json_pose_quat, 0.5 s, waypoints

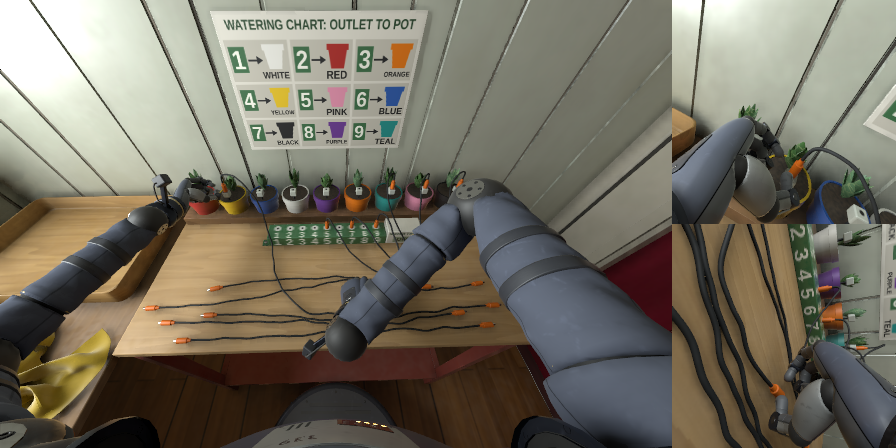R 375 -80 12, 19 -55 -82, 95 31 1, 10, tips 17 29 106, 18 65 107, 6 44 74, -10 40 66, -21 39 59. L 682 369 143, 61 -64 -47, -76 -63 -12, 10, tips 17 -29 106, 17 -65 108, 7 -43 71, -10 -41 62, -22 -39 56. Base. Head 0 48. Camera 129 0 592, 67 0 -74, 0 -100 0
{"right": {"position": [0.375, -0.080, 0.012], "rotation": [0.250, 0.560, 0.771, -0.173], "gripper": 0.010, "thumb": [0.017, 0.029, 0.106], "index": [0.018, 0.065, 0.107], "middle": [0.006, 0.044, 0.074], "ring": [-0.010, 0.040, 0.066], "little": [-0.021, 0.039, 0.059]}, "left": {"position": [0.682, 0.369, 0.143], "rotation": [0.170, 0.764, -0.392, 0.484], "gripper": 0.010, "thumb": [0.017, -0.029, 0.106], "index": [0.017, -0.065, 0.108], "middle": [0.007, -0.043, 0.071], "ring": [-0.010, -0.041, 0.062], "little": [-0.022, -0.039, 0.056]}, "base": [0.000, 0.000, 0.000], "head": [-0.002, 0.837]}

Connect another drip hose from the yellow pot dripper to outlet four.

{"right": {"position": [0.375, -0.080, -0.001], "rotation": [0.257, 0.551, 0.775, -0.172], "gripper": 0.002, "thumb": [0.017, 0.034, 0.106], "index": [0.018, 0.060, 0.107], "middle": [0.006, 0.044, 0.075], "ring": [-0.010, 0.040, 0.065]}, "left": {"position": [0.621, 0.403, 0.160], "rotation": [0.167, 0.794, -0.471, 0.345], "thumb": [0.018, -0.029, 0.106], "middle": [0.007, -0.043, 0.074], "ring": [-0.010, -0.041, 0.064], "little": [-0.021, -0.039, 0.059]}}
